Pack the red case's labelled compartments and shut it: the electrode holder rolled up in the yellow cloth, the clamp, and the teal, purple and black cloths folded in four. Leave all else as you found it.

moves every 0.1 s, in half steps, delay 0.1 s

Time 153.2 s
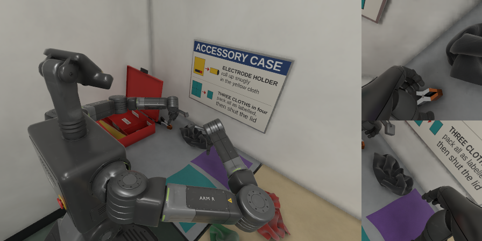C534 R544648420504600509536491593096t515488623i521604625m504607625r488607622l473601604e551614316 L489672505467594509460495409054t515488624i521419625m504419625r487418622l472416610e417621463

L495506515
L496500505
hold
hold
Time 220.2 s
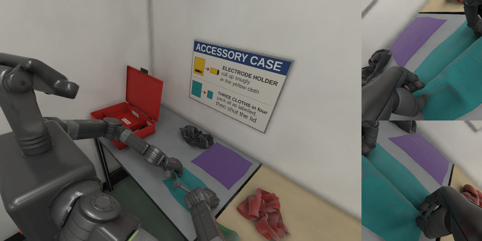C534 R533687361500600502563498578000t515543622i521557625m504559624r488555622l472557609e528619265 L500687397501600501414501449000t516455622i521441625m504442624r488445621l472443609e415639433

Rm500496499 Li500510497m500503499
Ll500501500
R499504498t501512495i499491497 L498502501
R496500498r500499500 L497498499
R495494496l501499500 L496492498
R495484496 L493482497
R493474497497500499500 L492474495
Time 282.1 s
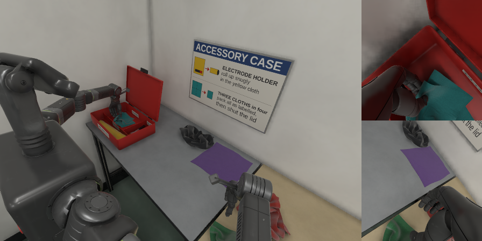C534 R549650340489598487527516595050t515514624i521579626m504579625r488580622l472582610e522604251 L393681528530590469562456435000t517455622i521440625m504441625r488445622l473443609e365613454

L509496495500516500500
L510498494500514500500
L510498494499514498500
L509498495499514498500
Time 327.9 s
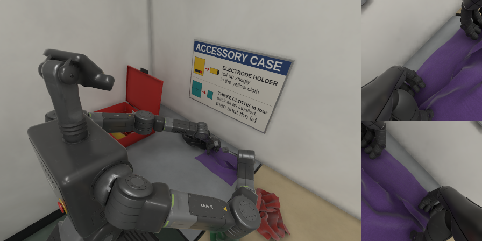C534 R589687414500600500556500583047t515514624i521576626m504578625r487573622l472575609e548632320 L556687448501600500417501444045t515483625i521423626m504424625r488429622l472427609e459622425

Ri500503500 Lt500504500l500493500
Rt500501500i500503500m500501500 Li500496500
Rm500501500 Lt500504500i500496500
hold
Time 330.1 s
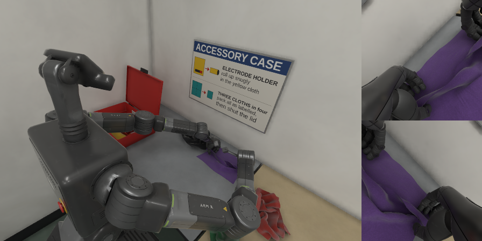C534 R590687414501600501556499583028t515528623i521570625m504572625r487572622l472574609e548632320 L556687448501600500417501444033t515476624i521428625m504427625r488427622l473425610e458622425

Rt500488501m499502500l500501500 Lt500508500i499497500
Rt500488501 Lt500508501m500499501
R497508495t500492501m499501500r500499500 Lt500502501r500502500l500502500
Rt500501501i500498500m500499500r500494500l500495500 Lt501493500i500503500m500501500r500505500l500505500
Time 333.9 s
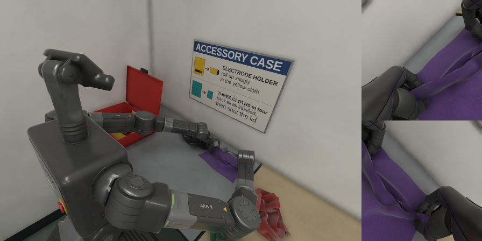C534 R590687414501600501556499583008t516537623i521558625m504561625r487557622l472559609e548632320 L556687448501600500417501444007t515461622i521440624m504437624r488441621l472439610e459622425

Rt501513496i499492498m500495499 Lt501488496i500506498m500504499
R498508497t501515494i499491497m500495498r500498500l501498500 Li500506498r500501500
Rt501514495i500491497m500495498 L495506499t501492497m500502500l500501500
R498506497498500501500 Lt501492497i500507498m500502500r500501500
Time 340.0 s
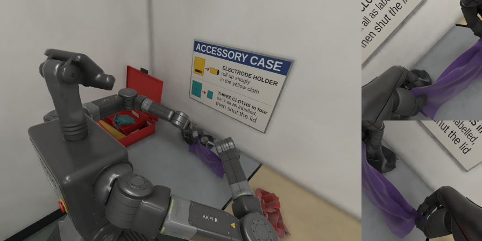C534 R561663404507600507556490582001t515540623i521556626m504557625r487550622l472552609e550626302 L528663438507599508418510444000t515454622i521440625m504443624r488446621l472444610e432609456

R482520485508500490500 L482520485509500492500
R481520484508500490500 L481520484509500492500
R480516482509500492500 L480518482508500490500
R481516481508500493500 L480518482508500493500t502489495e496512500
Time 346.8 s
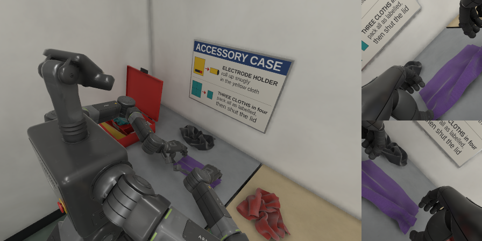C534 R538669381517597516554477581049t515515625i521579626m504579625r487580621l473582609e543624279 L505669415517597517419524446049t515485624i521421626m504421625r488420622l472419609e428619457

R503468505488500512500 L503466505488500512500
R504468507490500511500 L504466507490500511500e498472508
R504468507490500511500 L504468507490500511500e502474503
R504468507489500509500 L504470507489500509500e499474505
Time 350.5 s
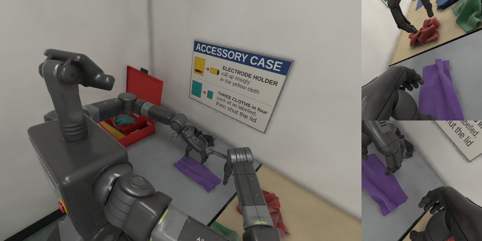C534 R556652373494600493539509592049t515515625i521579626m504579625r487580621l473582609e545613277 L525668412501600499408501539065t515493624i521413626m504413625r487412622l472411609e432614455

R514492489 L517528494500528500500e524520478
R514492489498496501500 L516540492500528500500
R513492490497494502500 L513550494502524499500
R512492493497494502500 L511550496502522499500
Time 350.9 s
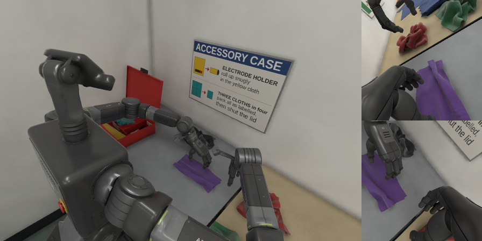C534 R560651371492599491535511593049t515515625i521579626m504579625r487580621l473582609e545612276 L530676410500600499419501559067t515494624i521412626m504412625r487412622l472410609e438621449

R509494495 L509544495500518500500
R506494494498498501500 L507534496500512500500
L502518499
L499504498
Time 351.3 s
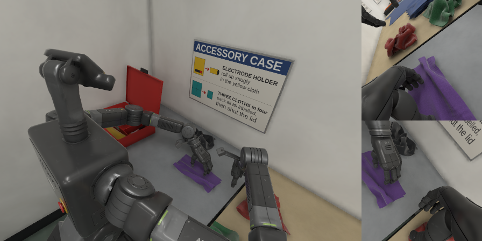C534 R562650369491599489533513594049t515515625i521579626m504579625r487580621l473582609e545612276 L532685410500600499426501567067t515494624i521412626m504412625r487412622l472410609e441626445

L497498499499500498500
hold
hold
L497498499
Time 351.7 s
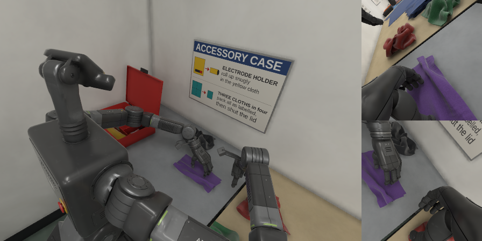C534 R562650369491599489533513594049t515515625i521579626m504579625r487580621l473582609e545612276 L532685410501600499426501568067t515494624i521412626m504412625r487412622l472410609e441627445

L497502499
L497504499
L498506501
L498504501
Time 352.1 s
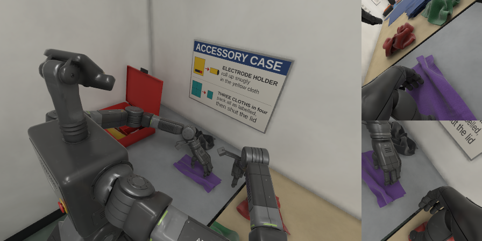C534 R562650369491599489533513594049t515515625i521579626m504579625r487580621l473582609e545612276 L532687410501600499426501568067t515494624i521412626m504412625r487412622l472410609e441628445

L497504499
L497504499
L497506499
Lm501499500
R498498501 Lt501500500
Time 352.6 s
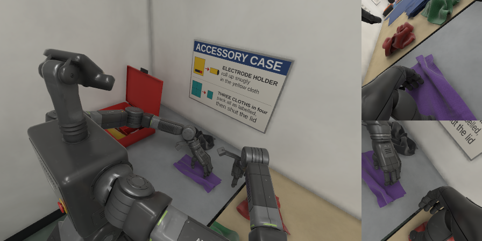C534 R562650369491599489533513594049t515515625i521579626m504579625r487580621l473582609e545612276 L533687409501600499426501567068t515495624i521412626m504413625r487412622l472410609e441628444

Lm501498501
L497504502t501499500
hold
Lm500498500
hold
Lm499498500
hold
Lm499498501
hold
Lt500498500i500502499m500501500r500501500l500501500
Lt500495500i500501500r500505500l500505500
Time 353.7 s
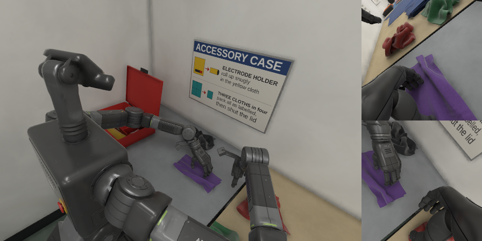C534 R562650369491599489533513594049t515515625i521579626m504579625r487580621l473582609e545612276 L532687410501600499426501568068t515495624i521412625m504412625r487412622l472410609e441628445

L496506500t500488500i500504500m500503500l500505500
Lt501484500i500506501m500505500r500505500l500504500
Lt501483499i500507500
Lt501484499i500507500m500506500r500504500l500503500
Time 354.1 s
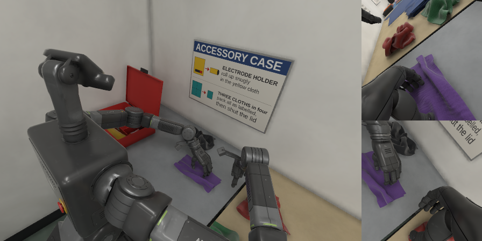C534 R562650369491599489533513594049t515515625i521579626m504579625r487580621l473582609e545612276 L532687410501600499426501568054t515486624i521417626m504416625r487417622l472416609e441628445

L497504499t501489499i500506499m500506500r500505500l500505500
Lt500496500m500506500r500506500l500506500
L497504502t500499500i500504500m500505500r500505500l500505500
L497506502501500502500t500502500i500501500m500502500r500502500l500501500
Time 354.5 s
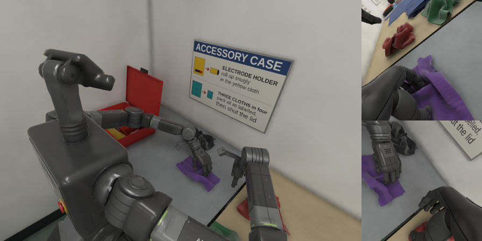C534 R562650369491599489533513594049t515515625i521579626m504579625r487580621l473582609e545612276 L533687409501600499426502568040t515477624i521423625m504421625r487424622l472422609e441628445

Lt500507500i500498500m500499500r500497500l500497500
Lt500509501i500496500m500498500r500495500l500494500
L495504503t500510501r500495500
Lt500509501i500496501m500497501
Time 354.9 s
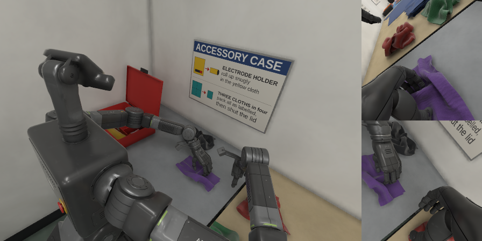C534 R562650369491599489533513594049t515515625i521579626m504579625r487580621l473582609e545612276 L533687409501600499426501568045t515481624i521421625m504421625r487421622l472418609e441628444

Lt500509501
Lt500508500i500498500
Lt500504500i499500500m500500501r500502500l500502500
Lt500501500m500499500
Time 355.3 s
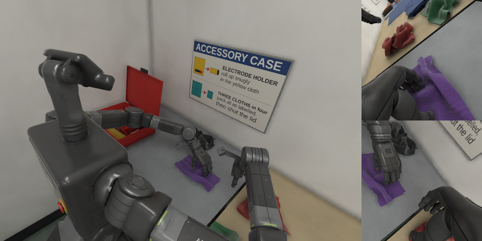C534 R562650369491599489533513594049t515515625i521579626m504579625r487580621l473582609e545612276 L532687409500600499426501568053t515488624i521419626m504420625r487419622l472417609e441628444

L496506500t500492500i500504500m500501500r500506500l500506500
Lt501485498i500507499m500503499
Lt502478497i500510499m500505499
Lt502479496i500510498m500506499r500503500l500502500
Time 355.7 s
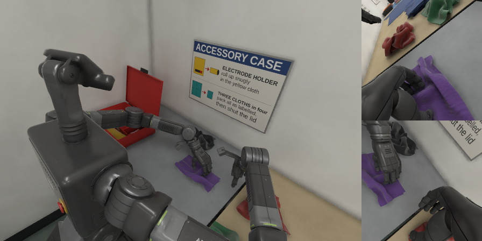C534 R562650370491599489533513594049t515515625i521579626m504579625r487580621l473582609e545612276 L532687409500600499426501568038t515477623i521424625m504422624r487425622l472423609e441628444

Li500510499m500506500r500504500l500504500
Lt500497500i500507499m500505500r500506500l500506500
L495504503t499502501i500504500r500505500
Lt499506502i500500501r500502500l500502500
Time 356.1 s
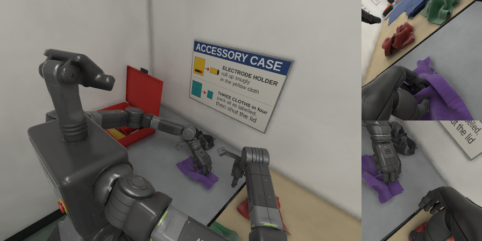C534 R562650369491599489533513594049t515515625i521579626m504579625r487580621l473582609e545612276 L533687409501600499426501568021t516466622i521432624m504428624r487430622l472428609e441628444

L495506503t499508502i500499501m500500501r500499500l500499500
Lt499510502i500497501r500497500l500497500
Lt499506502i500499501m500501501r500499500l500499500
Lt500501501m500499501r500504500l500504500
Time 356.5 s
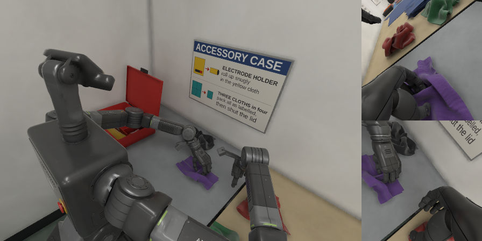C534 R562650369491599489533513594049t515515625i521579626m504579625r487580621l473582609e545612276 L533687409501600499426501568028t515473623i521431625m504429625r487429622l472427609e441628444

Lt500495500i500502500m500501500
Lt501490498i500505499m500503500r500505500l501504500
L497506502t501489498l501502500
Lt501489497i500507498m500504499r500502500l500502500
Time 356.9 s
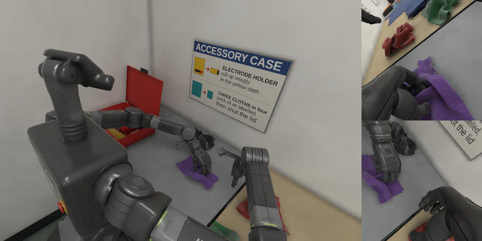C534 R562650369491599489533513594049t515515625i521579626m504579625r487580621l473582609e545612276 L533687409501600499426501568021t515467623i521433625m504430625r487434622l472432609e441628444

Lt501491497i500507498m500504499r500502500l500502500
Lt500493498i500506499m500504500r500502500l500503500
L495504503t500496499m500503500
L495506503t500499500r500502500l500502500
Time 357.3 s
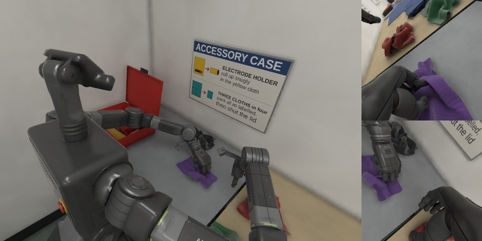C534 R562650369491599489533513594049t515515625i521579626m504579625r487580621l473582609e545612276 L533687409501600499426501568005t516457620i521440624m504434624r487437622l473435609e441628444

Lt500502501i500501500r500503500l500502500
Lt499505502i500500501m500501501
Lt499504502
Lt500502501l500501500
Lt500498500i500501500m500502500r500501500l500502500
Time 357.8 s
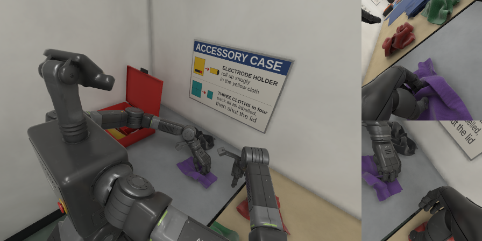C534 R562650369491599489533513594049t515515625i521579626m504579625r487580621l473582609e545612276 L533687409501600499426501568009t516461622i521440624m504435624r487439622l472437609e441628444

Lt501493498i500504499m500503500r500502500
Lt501491497i500505499m500504500
Lt501490496i500507498m500504499l500501500
L493506504t501490496i500507498m500504499r500502500l500502500
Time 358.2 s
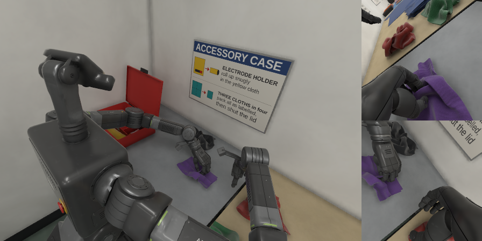C534 R562650369491599489533513594049t515515625i521579626m504579625r487580621l473582609e545612276 L533687409501600499426502568003t516457621i521441624m504437624r487441622l472439609e441628444

Li500508498
L495506503
Lt501490496m500503499
Lr500501500l500501500
Li499508497m500503499
Lt501489496i499509497r500502500
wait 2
Lm500503499
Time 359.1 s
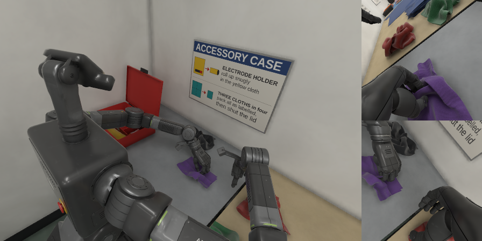C534 R562650369491599489533513594049t515515625i521579626m504579625r487580621l473582609e545612276 L533687409501600499426501568001t516457622i521441625m504440624r487443622l472442609e441628444

L495506503
Ll500501500
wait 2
L497494502
L495490503
L497480502m501503499
L497470502t501489495i500510497
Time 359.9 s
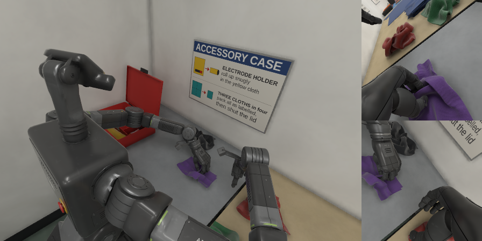C534 R562650370491599489533513594049t515515625i521579626m504579625r487580621l473582609e545612276 L532685410500600499426501568001t516457622i521441625m504440624r487443622l472442609e441627445

L498460501
L497458499
L497458499t501488495r500501499
L496458500m500503499
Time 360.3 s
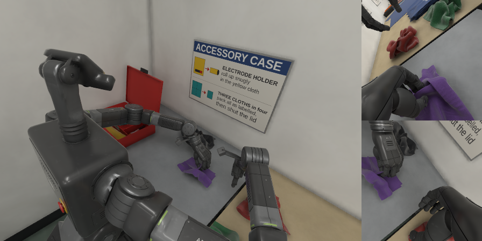C534 R562650370491599489533513594049t515515625i521579626m504579625r487580621l473582609e545612276 L532678410500600499426501568001t516457622i521441625m505441624r487444622l472442609e441624446

L495458503
L495458503
L493460504e500474507
L493460504
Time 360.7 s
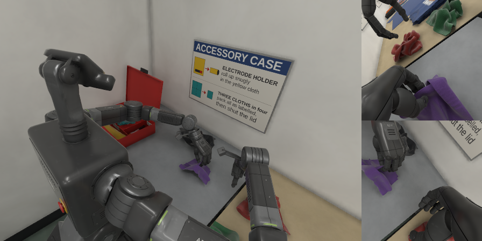C534 R562650369491599489533513594049t515515625i521579626m504579625r487580621l473582609e545612276 L532669410500600499426501568001t516457622i521441625m504441624r487444621l472442609e440619448

L493458504
L492458502
L493460504
L491460505
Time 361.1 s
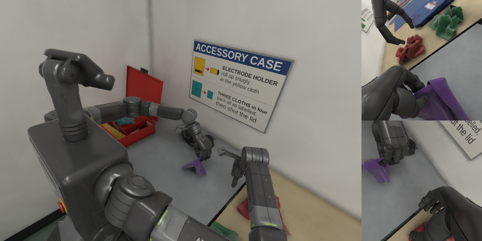C534 R562650369491599489533513594049t515515625i521579626m504579625r487580621l473582609e545612276 L531661411500600499426501568001t516457622i521441625m504441624r487444621l472442609e440614450

L493460504
L492464502
L494472501
L495478503
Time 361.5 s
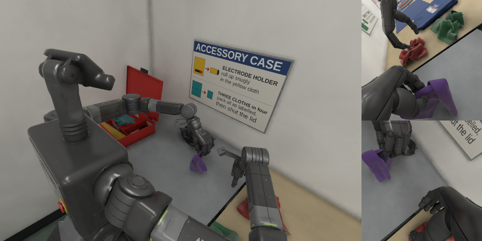C534 R562650370491599489533513594049t515515625i521579626m504579625r487580621l473582609e545612276 L530654412500600499426500567001t516457622i521441625m504441624r487444621l472442609e439611451

hold
hold
L497498499
hold
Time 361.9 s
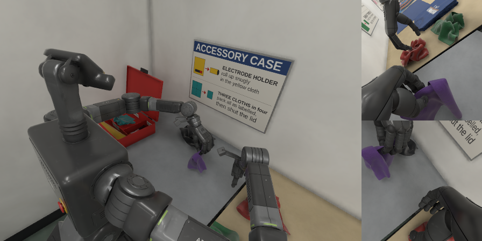C534 R562650370491599489533513594049t515515625i521579626m504579625r487580621l473582609e545612276 L530653412500600499426500567001t516457622i521441625m504441624r487444621l472442609e439611451

hold
hold
hold
hold
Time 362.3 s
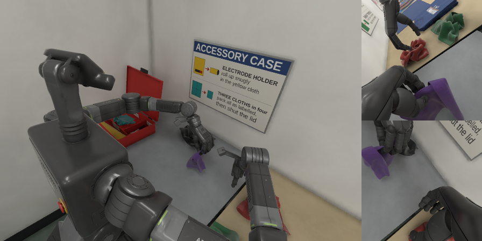C534 R562650370491599489533513594049t515515625i521579626m504579625r487580621l473582609e545612276 L530653412500600499426500568001t516457622i521441625m504441624r487444621l472442609e439611451

hold
hold
hold
hold
